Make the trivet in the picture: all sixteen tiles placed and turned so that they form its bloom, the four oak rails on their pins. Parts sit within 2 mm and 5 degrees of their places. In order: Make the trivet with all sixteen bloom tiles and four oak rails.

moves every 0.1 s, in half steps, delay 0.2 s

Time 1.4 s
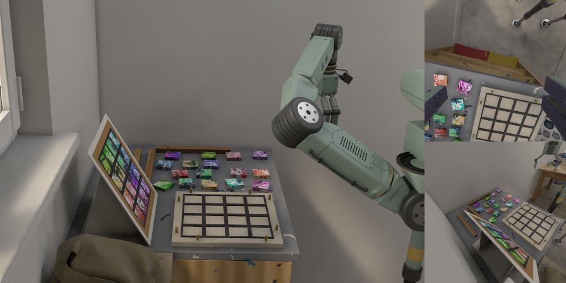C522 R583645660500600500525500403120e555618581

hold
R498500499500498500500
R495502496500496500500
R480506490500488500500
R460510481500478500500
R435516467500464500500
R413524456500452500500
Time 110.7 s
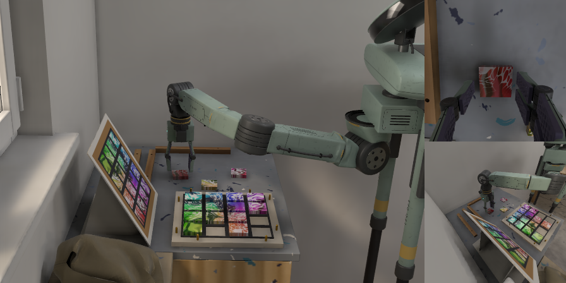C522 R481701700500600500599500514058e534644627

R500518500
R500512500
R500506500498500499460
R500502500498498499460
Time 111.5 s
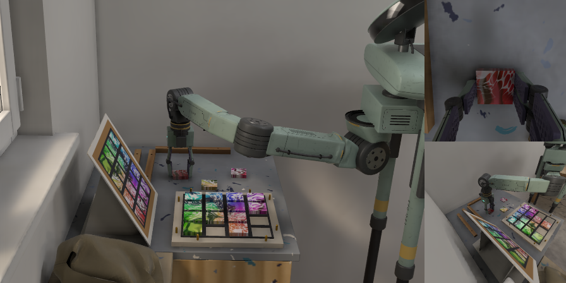C522 R481706700500600500599500514049e534646627

R500500500500500500490
hold
R500498500
R501486498
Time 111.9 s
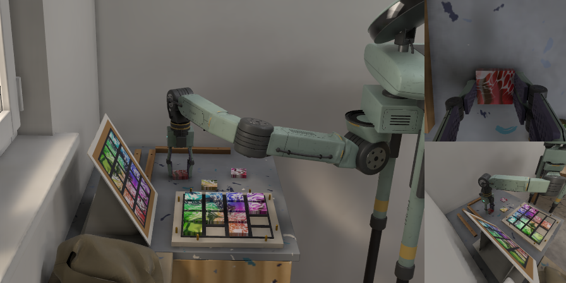C522 R481706700500600500599500514049e534646627

R502470497500498500500
R509454487500494500500
R517446473500488500500
R531456451500478500500
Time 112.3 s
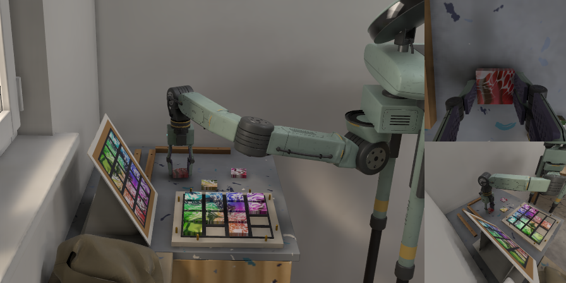C522 R481702699500600500599500515049e535643626

R545472429500468500500
R560488408501458498500
R569494392501452498500
R575498384500450497500
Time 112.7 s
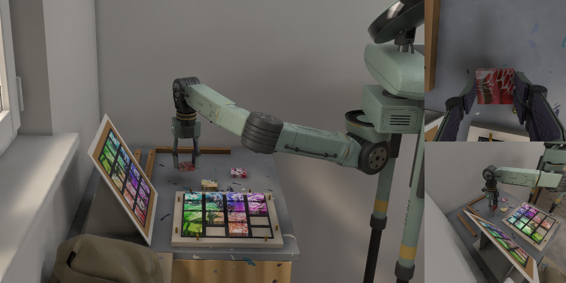C522 R488694688499600500595501532049e543638612

R577500381500448497500
R578500383500448497500
R577502381500446497500
R578500379500446497500
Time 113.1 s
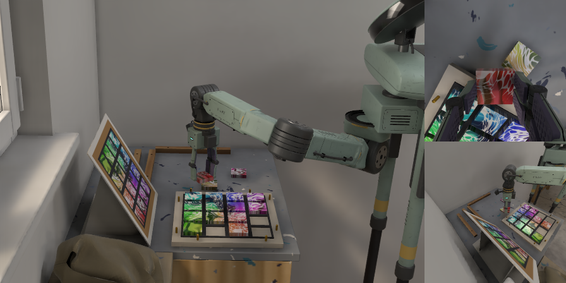C522 R503693665499600500577500563049e563635591

R577500381500446497500
R577500381498446499500
R576500382498448499500
R576500382500448497500
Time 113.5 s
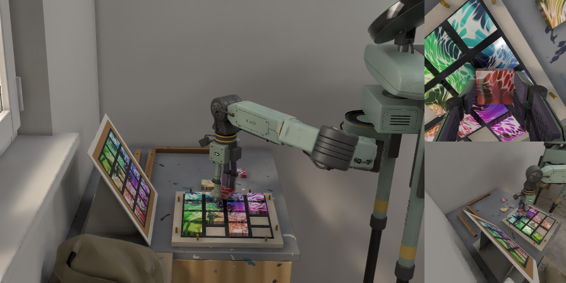C522 R519693640499600500548500588049e589633577

R571500389501450498500
R562502402498456499500
R553504417498464499500
R536510444500476497500
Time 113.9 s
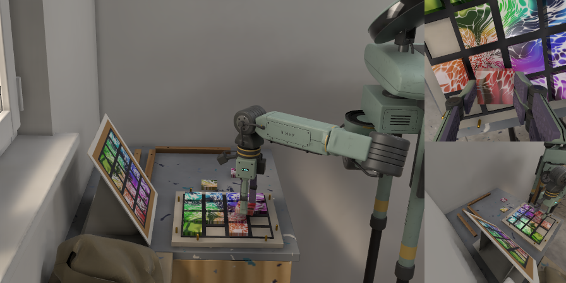C522 R534694617499600500514500599049e616633572

R522512464500484500500
R510510483500492500500
R505506494
hold
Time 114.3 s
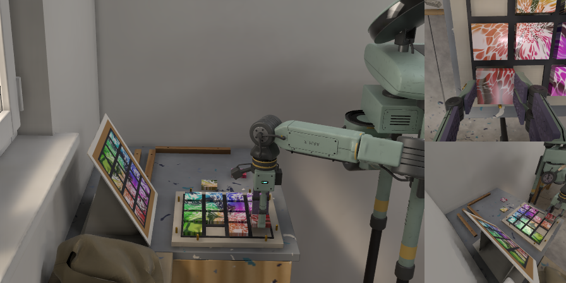C522 R541695606500600500498500600049e625635572

hold
R500500500
hold
R500502500
R500510500
R500518500
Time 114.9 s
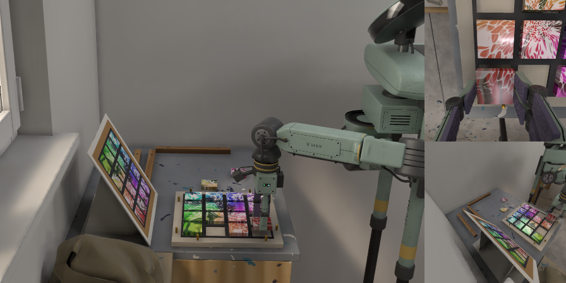C522 R541696606500600500497500600049e625635571

R500522500
R498520499e496514495
R498514499e496514495
R500508500
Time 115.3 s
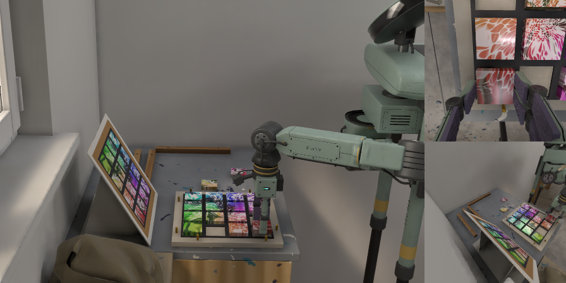C522 R541700606500600500497500600049e625637571

hold
hold
hold
R500500500500500500510
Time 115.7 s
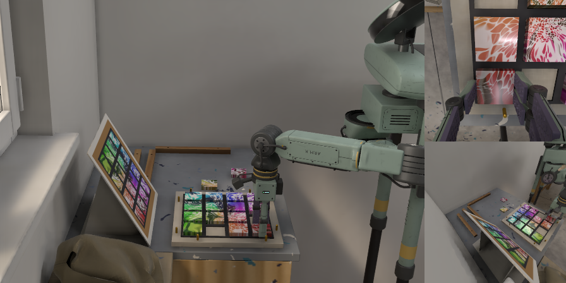C522 R541701606500600500497500600049e624638570

R500500500500500500504
hold
hold
R500496500
R499486502
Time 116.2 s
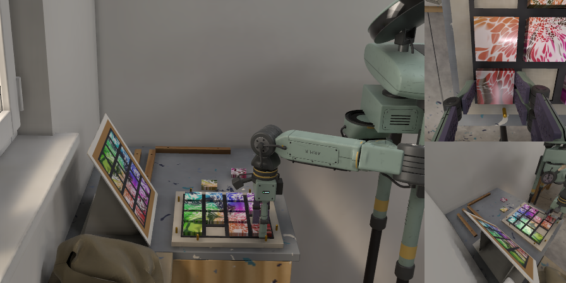C522 R541701606500600500497500600053e624638570

R498476506500502500500
R498468513500506500500
R496474532500516500500
R495486554500526500500
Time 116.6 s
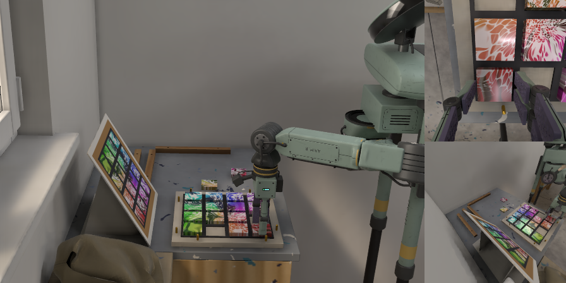C522 R541698606500600500498500600053e624636571

R491496580500536500505
R487500602500546500500
R484500620500554500500
R484500627500560500500
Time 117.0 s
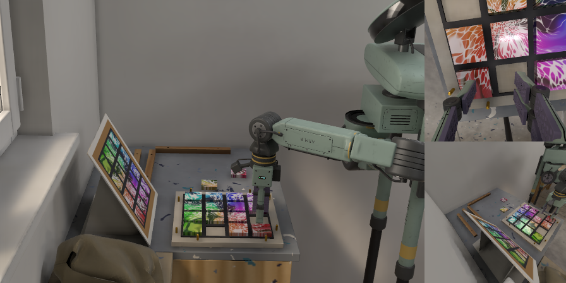C522 R540695619500600500519500598056e614634571

R486500628500560500500
R484502627501560498500e367526527
R484502627503560500500e361538537
R482502633503560500500e363522556
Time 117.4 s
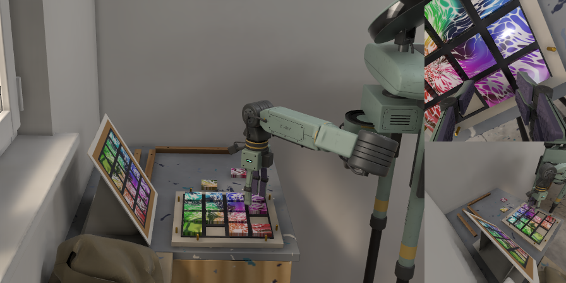C522 R536695645500600499557501582058e590634576

R484500630502558501500e377498574
R484498630502560501500e383496586
R484500627502560501500e391502591
R484500627502558501500
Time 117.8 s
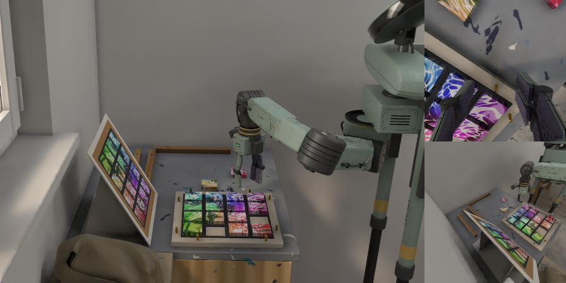C522 R533695672500600499586500551058e563636590

R487506612500552500500
R488512598502546501500
R490520575502534501500
R493524550502522501500
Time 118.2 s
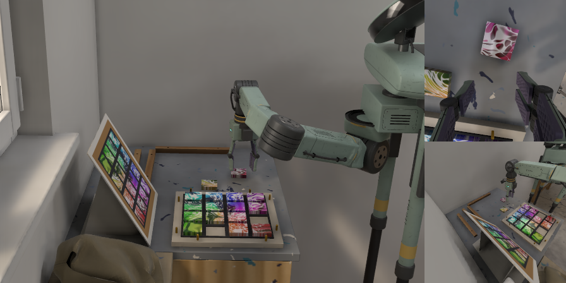C522 R531696697500600499599500513058e545637610

R494522525502512501500
R497516510503506500500
R498508503
hold
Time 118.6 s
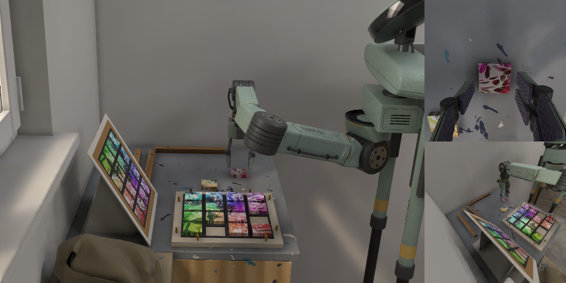C522 R529700706500600499600500498058e540640617

hold
hold
R500510500
R500518500
R501520498
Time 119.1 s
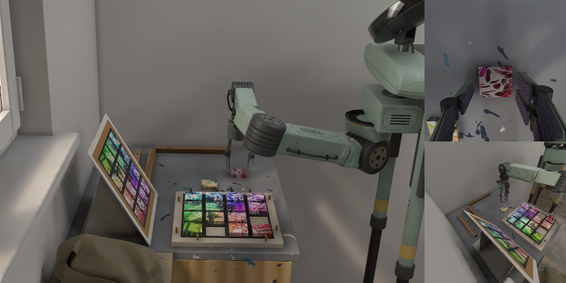C522 R529701706500600500600500498058e540640616

R501514498
R500510500
R500506500500500500460
R500502500500500500460
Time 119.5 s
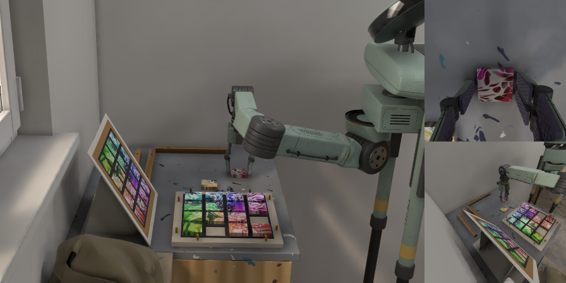C522 R529704706500600500600500498058e540642616

R500500500500500500460
R500500500500500500460
R500500500500500500490
R500500500500500500490
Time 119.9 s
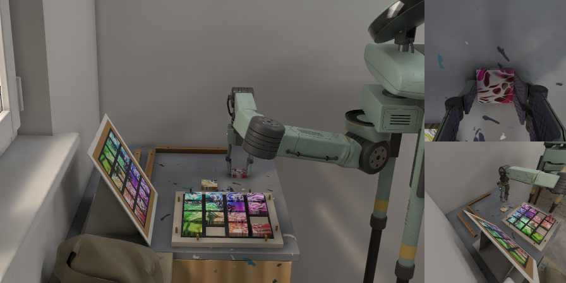C522 R529705706500600500600500498049e539642616

R500500500500500500490
hold
R500498500
R500486500
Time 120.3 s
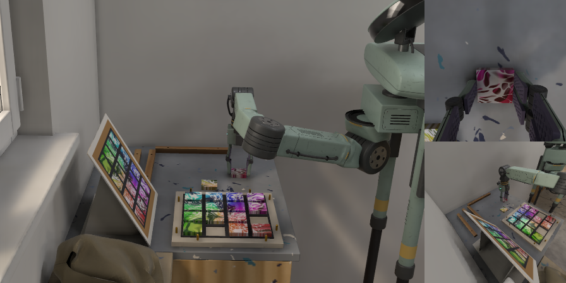C522 R529705706500600500600500498049e540642616

R501472496
R501456481499498502500
R504448464
R508456434
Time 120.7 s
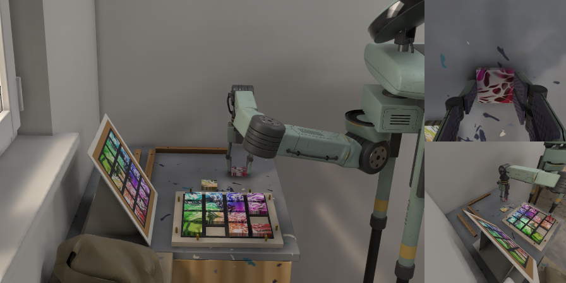C522 R529701706500600500600500498049e541639615

R514470406499498502500
R517484381500498503500
R520494368500498503500
R519500363499498502500
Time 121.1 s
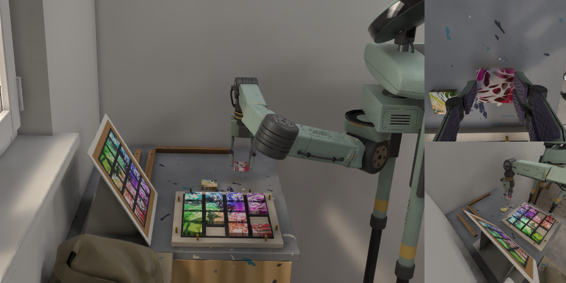C522 R531693691498600500600502499049e553638599

R519502365498498503500
R519502365498498503500
R520500364498498503500e627548424
R520500361499496502500e644524439
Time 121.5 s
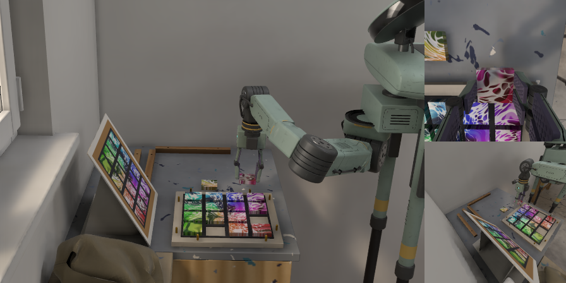C522 R535693663495600501600505501049e576645578

R519500365498496503500e646510456
R518502377e624514472
R515504395499498502500e599532480
R510508425e567522490
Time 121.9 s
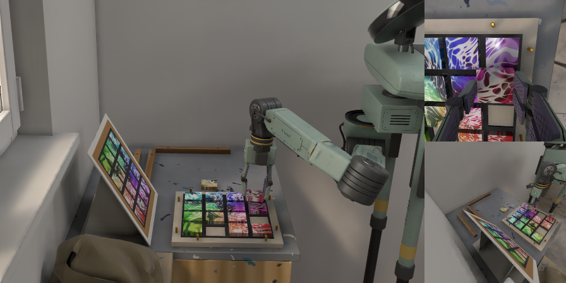C522 R539693635493600500600507503049e605650568

R505510456499500502500e546496499
R501508481e528478503
R500506493e514478505
Re505486504
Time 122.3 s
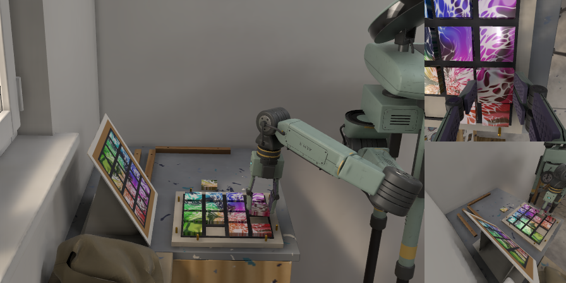C522 R541694621492600500600508503049e616651567

hold
hold
hold
R500508500
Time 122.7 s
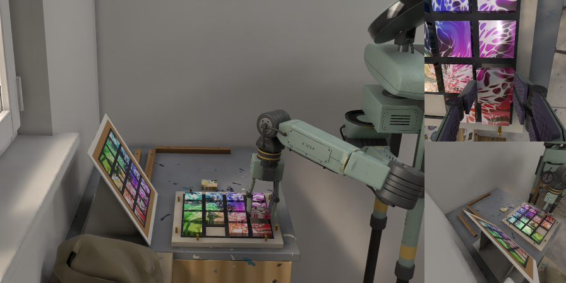C522 R541695621492600500600508503049e617650567

R502518501500500503500
R502524501
R500520500
R500512500
